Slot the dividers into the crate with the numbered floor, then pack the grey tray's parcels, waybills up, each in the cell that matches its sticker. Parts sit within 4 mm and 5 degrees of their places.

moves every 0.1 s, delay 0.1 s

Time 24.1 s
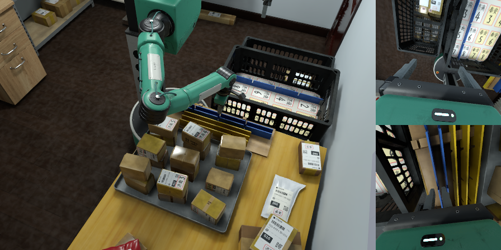C553 R537778481500600500460500408018e467702423 L601723607500600500461500408110e591702693

R500523500
R499516500
R499508500
hold
hold
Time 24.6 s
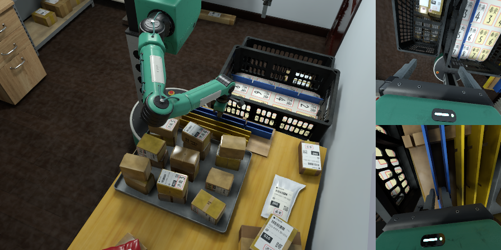C553 R537787480500600500461500408018e469707424 L601723607500600500461500408110e591702693

R500499501500500500482
hold
R499499500
hold
R499498500
R499490500
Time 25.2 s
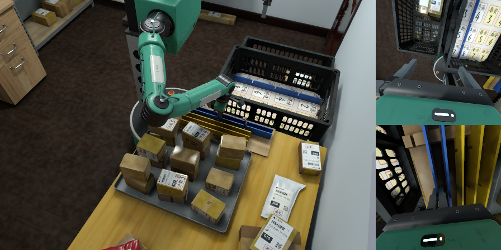C553 R537787480500600500461500408004e469707424 L601723607500600500461500408110e591702693

R499480500
R498470500e497487499
R500462501e499483499
R508455505
R519455510
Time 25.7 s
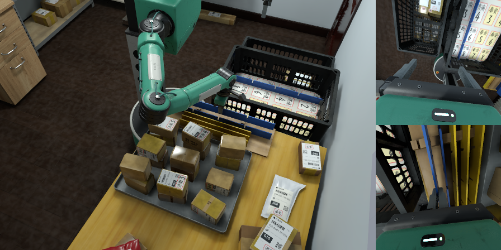C553 R538772481500600500461500408004e468700423 L601722607500600500461500408110e591703693

R535470517
R549488523
R555497526
R555500527e561498522
R554500527
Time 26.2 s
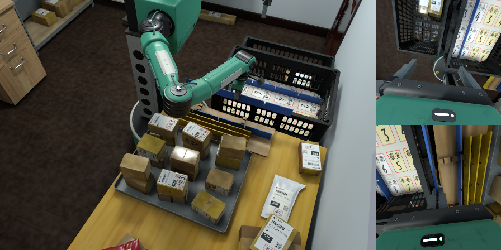C553 R562762492499600500461499408004e497697431 L602723607500600500461500408110e591703692

R554499527
R555500526
R555500526
R554502527
R551506529
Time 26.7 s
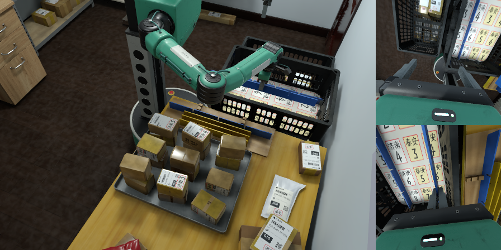C553 R589761505499600500461499408004e520698444 L601723607500600500461500408110e591702693

R543517533
R532530536
R522541534e525522535
R514547529e519525531
R507546519e511526522
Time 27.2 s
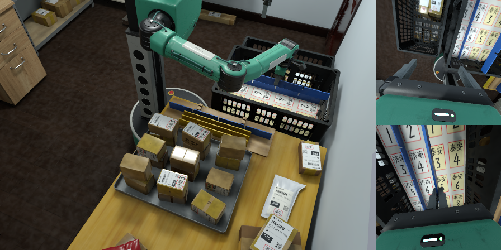C553 R611774523499600500461499408004e540705465 L602723608500600500461500408110e591702693

R502542508e505524514
R500531501
R499519500
R498509500
hold
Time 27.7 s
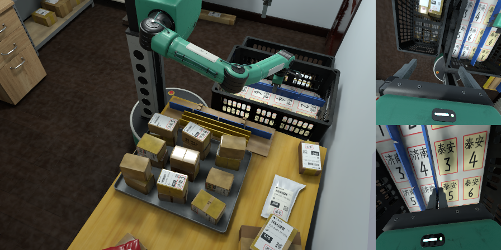C553 R614793529499600500461500408004e543715473 L601723608500600500461500408110e591702693

R499500499
hold
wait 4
R498498499
hold
hold
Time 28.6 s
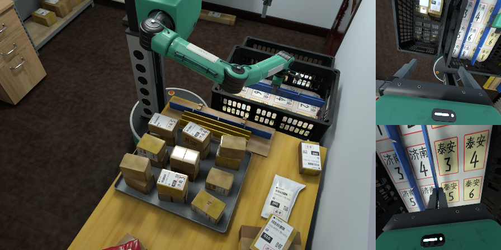C553 R613794529499600500461500408004e543716472 L601723608500600500461500408110e591702693

hold
R500505499
R501511499500501500500
R500514500
R499514500
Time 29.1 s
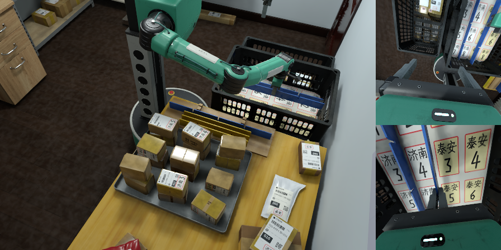C553 R614797528499600500460499408004e543717473 L601723608500600500461500408110e591702693

R499515499501500499500
R499515499
R498515499
R499515499
R499513499
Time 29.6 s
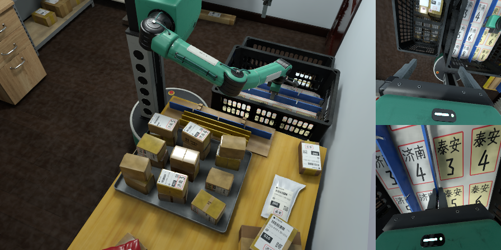C553 R614806529500600501460501408004e543722475 L601723608500600500461500408110e591702693

R498509500
R498504499
R499501499
hold
hold
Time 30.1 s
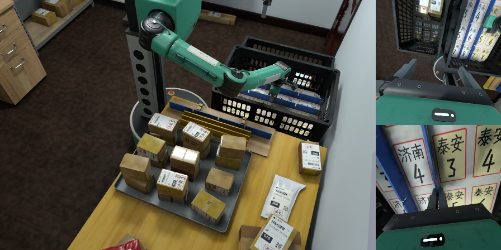C553 R614810529500600501460501408004e543724476 L601723608500600500461500408110e591702693

R499500499499500500515
hold
hold
hold
R499497500
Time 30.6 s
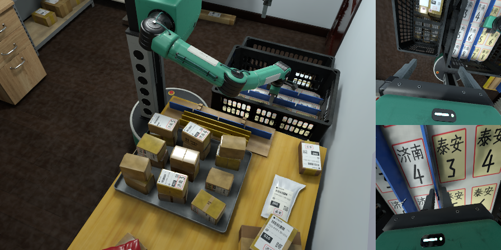C553 R614810528500600500460500408019e543725476 L602723608500600500461500408110e591702693

R499490500
R498481500
R497473499501500500500
R494467497
R486461490
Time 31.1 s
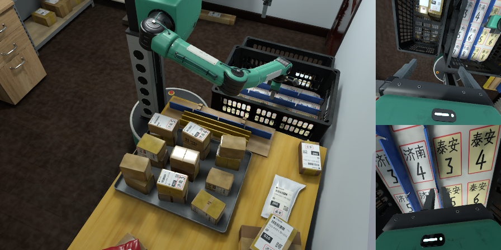C553 R613801528500600501460500408019e543721474 L601723608500600500461500408110e591702693

R477457485
R471454481
R469453480
R468454479
R467457478
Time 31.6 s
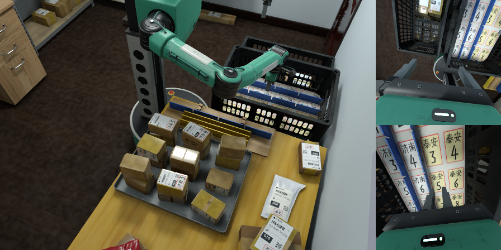C553 R600777519500600501460501408019e534707458 L601723608500600500461500408110e591702693

R461467474
R454479471
R450490470
R449496470e456494470
R449499469
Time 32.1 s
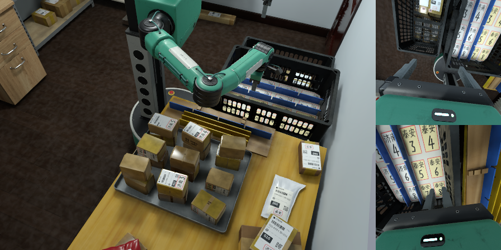C553 R576764505500600501460501408019e514699440 L601723608500600500461500408110e591702693

R449499469
R449500469499500501500
R449500470
R450501470
R453504470
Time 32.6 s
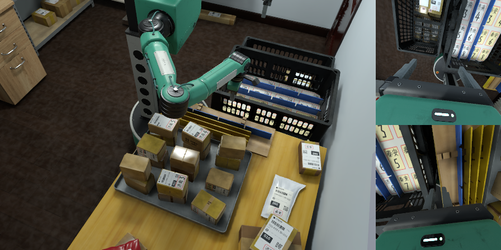C553 R546764486500600500460500408019e477698424 L601723607500600500461500408110e591702693

R465512472
R478518476
R488517483
R494512490
R497505496
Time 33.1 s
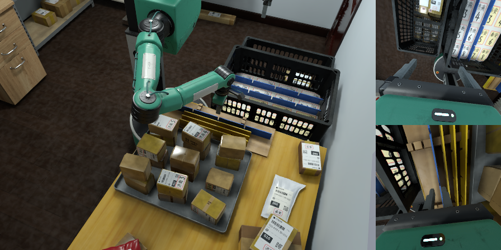C553 R534771475500600500460500408019e460700423 L601723607500600500461500408110e591702693

R498501499
hold
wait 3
R500499501
hold
R500500501
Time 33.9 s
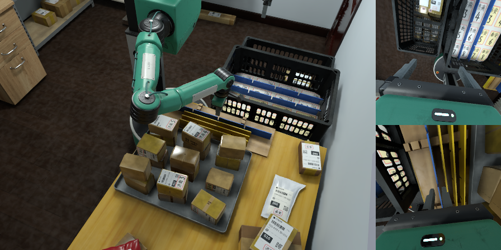C553 R534772475499600500460500408019e459701423 L601723607500600500461500408110e591702693

Re504496500
hold
hold
R500508500
R500517499
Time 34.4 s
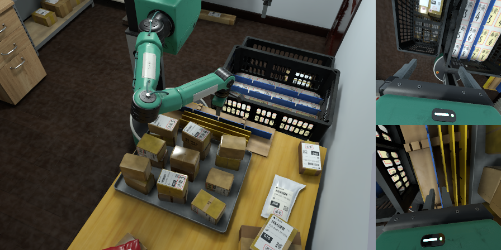C553 R534773475499600500460499408019e460700423 L601723607500600500461500408110e591703693

R500524499500500499500
R500527499
R499524500
R499516501
R500508500
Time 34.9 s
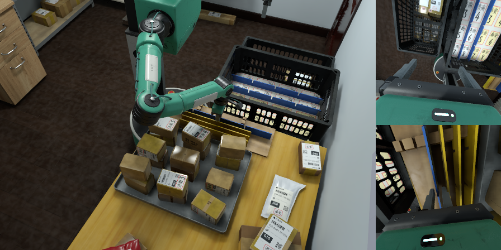C553 R535785474500600500460500408019e462704423 L601722607500600500461500408110e591703693

hold
hold
hold
R499500500500500500481
hold
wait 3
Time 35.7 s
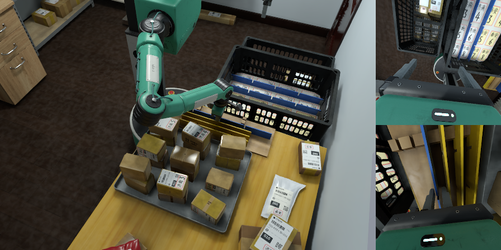C553 R535787474500600499460499408019e462705423 L601723607500600500461500408110e591703693

hold
R499500500
R499500500500500500500
R499495500
R499486500
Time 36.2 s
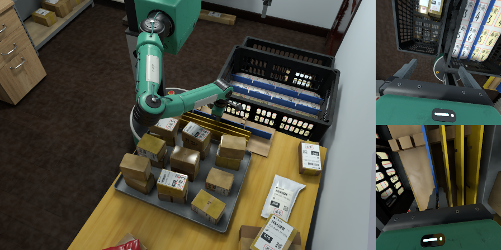C553 R535787474500600500460500408004e462705423 L601723607500600500461500408110e591703692

R499473500
R499463500
R505456503
R516453506e517484500
R531462510e535484503
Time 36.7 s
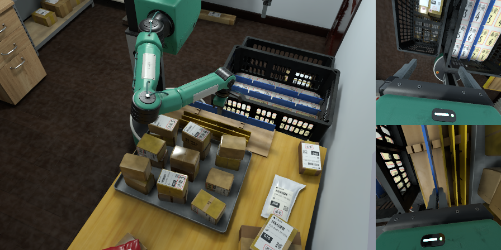C553 R536769475500600500460500408004e460701423 L601722607500600500461500408110e591703693

R548480515
R557494518
R559499518
R559499519
R559499519e558499523
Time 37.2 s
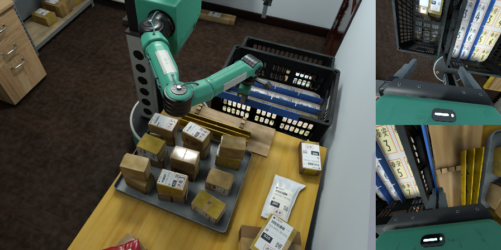C553 R565761483499600500460500408004e487696427 L602723607500600500461500408110e591703692

R559501519e555499526
R558502519
R552510523
R542522530
R531535535
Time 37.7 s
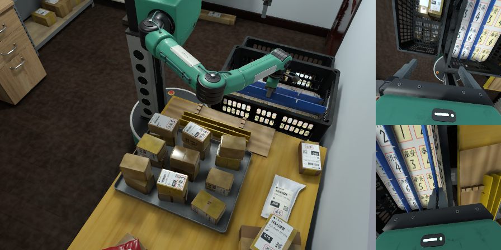C553 R596764495499600500460500408004e517697442 L601723608500600500461500408110e591702693

R520545535
R511548526
R505546514
R501537505
R498525501
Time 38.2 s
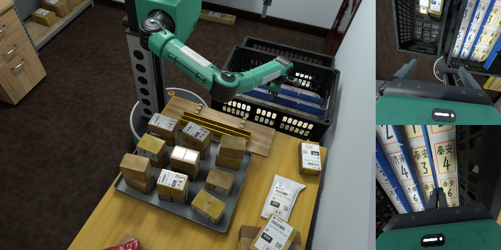C553 R605788509500600500460500408004e531710455 L601723608500600500461500408110e591702693

R498514500
hold
R499501500
R499499499
hold
hold
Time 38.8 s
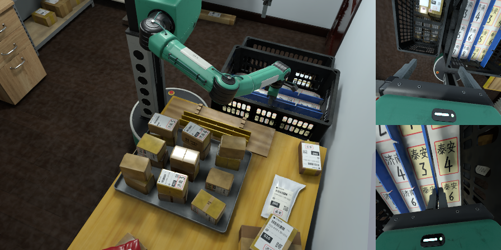C553 R605794509500600500460500408004e532714457 L601723608500600500461500408110e591702693

R499499500
R499502500
R500508500
R500513499
R500515499
R499516500
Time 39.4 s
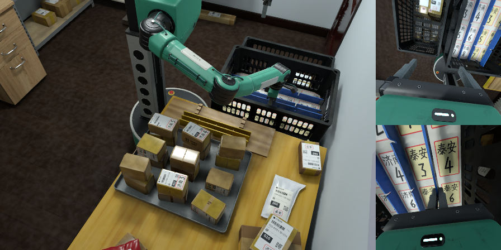C553 R605798509500600500460500408004e532717458 L601723608500600500461500408110e591702693

R499516499
R499515499
R498515500
R499514500
R499511500
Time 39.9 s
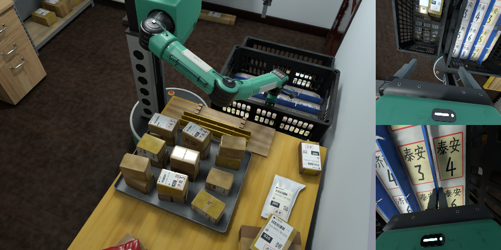C553 R605806509500600500460500408004e532721459 L601723608500600500461500408110e591702693

R499508500
hold
R499500499
hold
hold
R499500500499500500515
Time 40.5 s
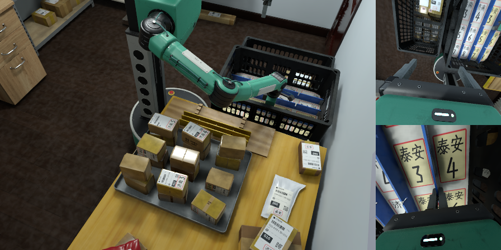C553 R605810509500600500460500408004e532723460 L601723608500600500461500408110e591702693

hold
hold
hold
R499494499
R499486499
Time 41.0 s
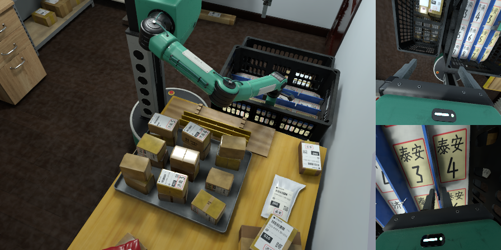C553 R605810509500600499460499408019e533723461 L601723608500600500461500408110e591702693

R498477500
R497470500
R494462498501500500500e496478489
R489455495
R485450493
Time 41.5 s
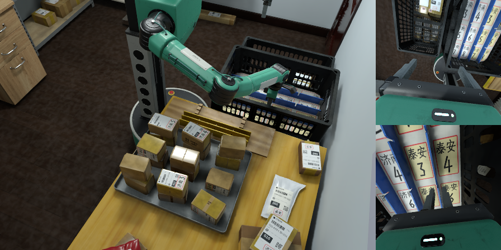C553 R604794508500600500460500408019e532715457 L602723608500600500461500408110e591702693

R482447492
R478448490
R472453487
R462466484
R453482480
